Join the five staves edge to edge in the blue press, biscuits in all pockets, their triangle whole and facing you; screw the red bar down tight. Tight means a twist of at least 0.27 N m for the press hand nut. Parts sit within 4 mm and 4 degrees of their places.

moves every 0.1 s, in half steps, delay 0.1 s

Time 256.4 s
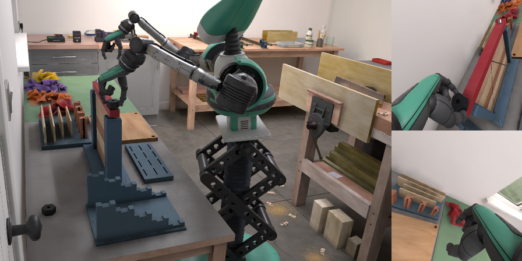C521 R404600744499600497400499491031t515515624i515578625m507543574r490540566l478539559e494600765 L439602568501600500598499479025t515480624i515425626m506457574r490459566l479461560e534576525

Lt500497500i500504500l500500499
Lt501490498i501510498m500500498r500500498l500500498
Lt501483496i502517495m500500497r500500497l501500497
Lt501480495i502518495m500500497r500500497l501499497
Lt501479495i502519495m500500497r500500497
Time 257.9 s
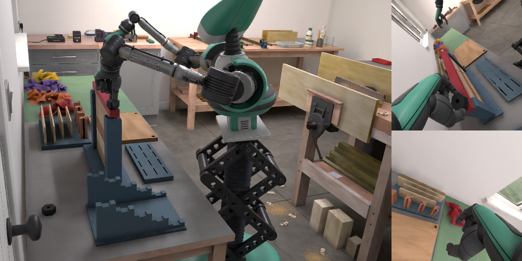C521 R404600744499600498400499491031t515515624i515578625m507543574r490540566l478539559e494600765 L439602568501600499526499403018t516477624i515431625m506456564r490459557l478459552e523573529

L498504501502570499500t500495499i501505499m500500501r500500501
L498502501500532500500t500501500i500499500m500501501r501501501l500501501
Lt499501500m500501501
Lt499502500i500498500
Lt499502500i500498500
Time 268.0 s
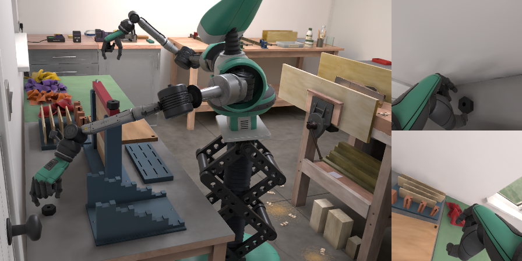C521 R404600744499600497400499491031t515515624i515578625m507543574r490540566l478539559e495600765 L396672525502600499565500576034t515487624i515419625m506457574r490460566l478461559e491592548

L501530497
L502534499
L500530500
L500522500
L500510500
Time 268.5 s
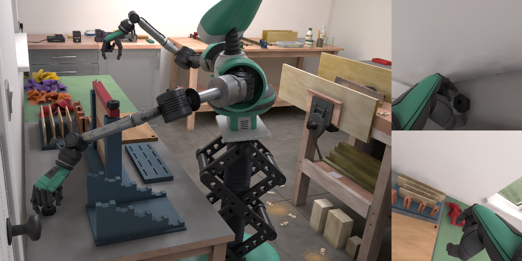C521 R404600744499600498400499491031t515515624i515578625m507543574r490540566l478539559e495600765 L396679524501600499565500576034t515487624i515419625m506457574r490460566l478461559e490596549

hold
L500500500
Lt500498500i500503500
Lt500496500i500505500
Lt500496500i500505500
Lt500496500i500505500
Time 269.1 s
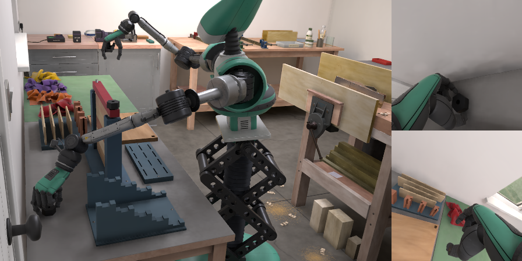C521 R404600744499600497400499491031t515515624i515578625m507543574r490540566l478539559e495600765 L396680524501600499565500576029t515484624i515423625m506457574r490460566l478461559e490597550

Lt500496500i500505500
Li500504500
Lt500496500i500504500
Li500504500
Lt500496500i500504500
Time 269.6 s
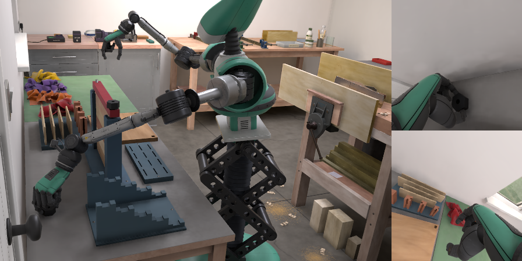C521 R404600744499600497400499491031t515515624i515578625m507543574r490540566l478539559e495600765 L396680524501600499565500576021t515479624i515429625m506457574r490460566l478461559e490597550

Lt500498500
Lt500489498i501511497m500500498r500500498l501500499
Lt501482496i502518495m500500497r500500497l501500497
L500496500t502479495i503520494m500500497
L500482500t502478494i503520494m500500497r500500497l501500497
L500464500m500500497r500500497e505474491
L503440501m500500497l501499498e509460485
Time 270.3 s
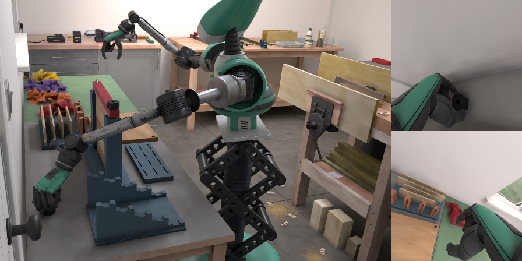C521 R404600744499600498400499491031t515515624i515578625m507543574r490540566l478539559e495600765 L396679524501600499565500576018t515477624i515431625m506457570r490460562l479461556e490596550

L503418503i503521494m500500497r500500497l500500498
L503398507
L505390511m500500497r500499497l500500498
L504384518
L507386525e523446487
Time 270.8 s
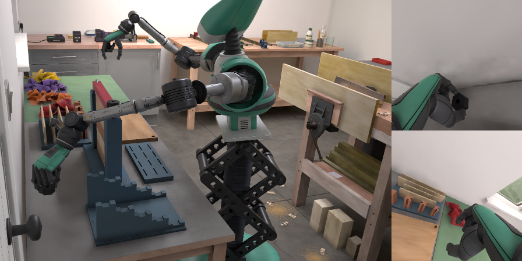C521 R404600744499600497400499491031t515515624i515578625m507543574r490540566l478539559e495600765 L396658525501600499565500576018t515477624i516431625m506457566r490460558l479461553e494585544

L510388535m500499499r499499499l500499499e516448492
L512392545e517452494
L514400559502502499500e516460497
L517408569m500499499r500499499l500499499e514458502
L518418582
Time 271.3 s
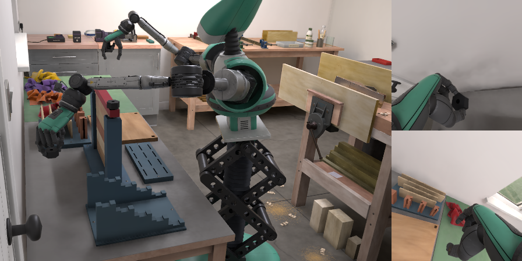C521 R404600744499600497400499491031t515515624i515578625m507543574r490540566l478539559e494600765 L399631535500600499565500576018t515477624i516431625m506456564r490458557l479460551e499573542

L521430592500502500500
L518440600
L517450604500502500500e492468521
L517458609502502499500e487466528
L516464611
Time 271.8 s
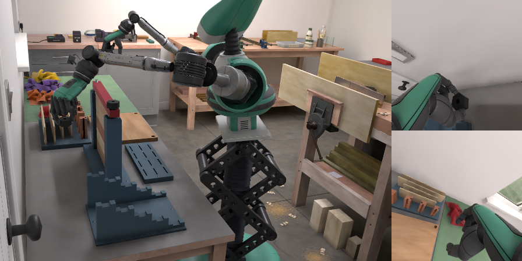C521 R404600744499600498400499491031t515515624i515578625m507543574r490540566l478539559e494600765 L403614557499600499566501575019t515477624i516431625m506455563r490458556l478459551e500565545

L515468612502502499500
L513466613500504500500
L510466612e473472550
L507464611e472468559
L507464611
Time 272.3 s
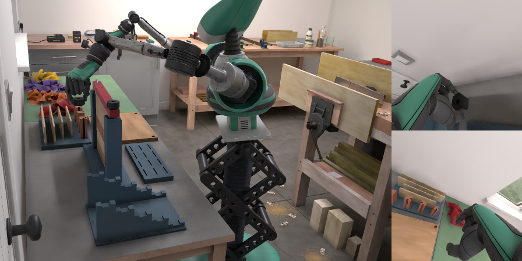C521 R404600744499600498400499491031t515515624i515578625m507543574r490540566l478539559e495600765 L407606585499600499567501574019t515477624i516431625m506455563r490458556l478459551e495558554

L506464612502502499500
L503464611
L500464610501502497500e472482581
L500466610e475482589
L499466613e479486593
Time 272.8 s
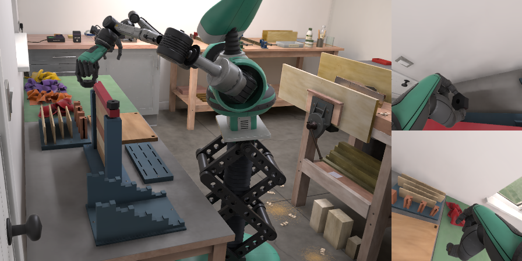C521 R404600744499600498400499491031t515515624i515578625m507543574r490540566l478539559e495600765 L408597613500600500568500573019t515477624i516431625m506455563r490458556l478459551e487553572

L497474614500502500500e481496597
L497480612e484502600
L496500597t503480495r500499500e487510590
L496516577e485522568
L497530546
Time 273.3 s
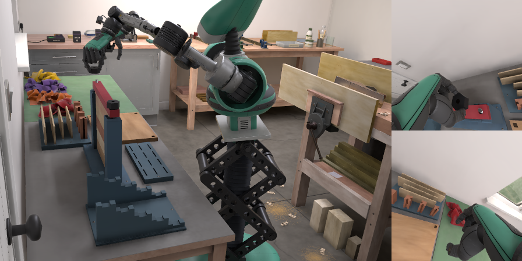C521 R404600744499600498400499491031t515515624i515578625m507543574r490540566l478539559e495600765 L407592640501600499569500573019t516477624i516431625m506455563r490458556l478459551e483552596

L498530521
L499520503
hold
L501500497502500499500
hold
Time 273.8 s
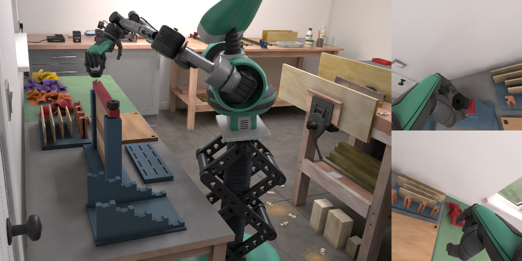C521 R404600744499600498400499491031t515515624i515578625m507543574r490540566l478539559e495600765 L407597646500600500569500573019t516477624i516431625m506455563r490457556l478459551e481556601

hold
hold
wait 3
L504506498498500501500
L506514499496500500500
L504518500
